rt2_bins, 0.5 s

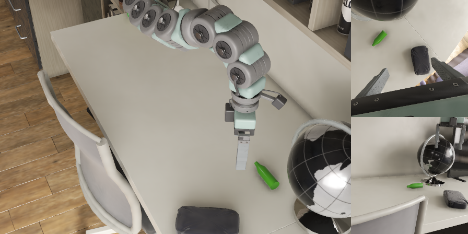R 518 -404 274, 0 0 -100, 0 -100 0, 110. Base. Camera 415 -1363 1228, -5 74 -67, 100 6 0

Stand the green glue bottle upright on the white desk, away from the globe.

0 144 167 91 104 109 82 93 128 128 128
